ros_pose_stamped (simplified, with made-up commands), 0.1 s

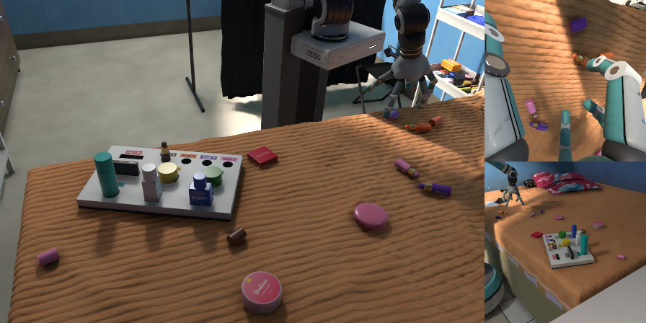R 522 -149 799, 7 24 -97, 93 34 16, 123, tips 0 -124 123, 62 -20 147, 23 36 145, -24 33 147, -112 -36 130. Base. Camera 1111 -1251 1398, -63 50 -59, 62 79 1
pose: {position: {x: 0.5224, y: -0.1488, z: 0.7994}, orientation: {x: -0.562, y: -0.817, z: -0.122, w: 0.038}}
gripper: {position: 0.1229}
thumb: {thumb_x: 0.0000, thumb_y: -0.1242, thumb_z: 0.1233}
index: {index_x: 0.0620, index_y: -0.0204, index_z: 0.1466}
middle: {middle_x: 0.0235, middle_y: 0.0362, middle_z: 0.1453}
ring: {ring_x: -0.0238, ring_y: 0.0333, ring_z: 0.1466}
little: {little_x: -0.1118, little_y: -0.0362, little_z: 0.1296}
base: {forward: 0.0000, left: 0.0000, turn_left: 0.000}

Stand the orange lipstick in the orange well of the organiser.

pose: {position: {x: 0.5226, y: -0.1254, z: 0.7892}, orientation: {x: -0.455, y: -0.886, z: -0.080, w: 0.026}}
gripper: {position: 0.1225}
thumb: {thumb_x: 0.0000, thumb_y: -0.1244, thumb_z: 0.1230}
index: {index_x: 0.0618, index_y: -0.0204, index_z: 0.1466}
middle: {middle_x: 0.0234, middle_y: 0.0360, middle_z: 0.1454}
ring: {ring_x: -0.0238, ring_y: 0.0335, ring_z: 0.1466}
little: {little_x: -0.1120, little_y: -0.0363, little_z: 0.1294}
base: {forward: 0.0000, left: 0.0001, turn_left: 0.000}
